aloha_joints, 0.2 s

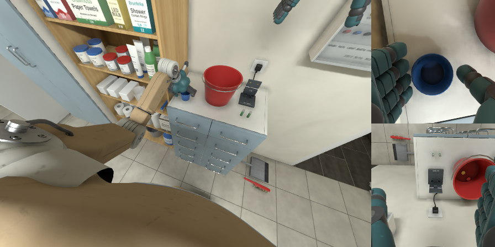R joints 116 18 0 19 -114 -83, 667 -150 492, 0 0 -100, -1 100 0, 156, tips 0 -96 181, 43 93 184, 14 93 184, -14 93 184, -43 93 184. L joints 30 17 88 -159 85 -91, 681 267 64, 50 -10 -86, -18 -98 1, 79, tips 0 54 180, 43 -51 183, 14 -51 183, -14 -51 183, -43 -51 183. Torso joints 661. Camera 91 29 599, 54 21 -82, 37 -93 0
[0.525, 0.303, 1.528, -2.782, 1.483, -1.588, 0.51, 0.000, 0.054, 0.180, 0.043, -0.051, 0.183, 0.014, -0.051, 0.183, -0.014, -0.051, 0.183, -0.043, -0.051, 0.183, 2.017, 0.307, -0.002, 0.327, -1.988, -1.446, 1.00, 0.000, -0.096, 0.181, 0.043, 0.093, 0.184, 0.014, 0.093, 0.184, -0.014, 0.093, 0.184, -0.043, 0.093, 0.184, 0.661]

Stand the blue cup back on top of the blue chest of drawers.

[0.526, 0.325, 1.612, -2.761, 1.563, -1.557, 0.67, 0.000, 0.067, 0.180, 0.043, -0.063, 0.183, 0.014, -0.063, 0.183, -0.014, -0.064, 0.183, -0.043, -0.063, 0.183, 2.017, 0.307, -0.021, 0.327, -1.989, -1.445, 1.00, 0.000, -0.096, 0.181, 0.043, 0.093, 0.184, 0.014, 0.093, 0.184, -0.014, 0.093, 0.184, -0.043, 0.093, 0.184, 0.661]
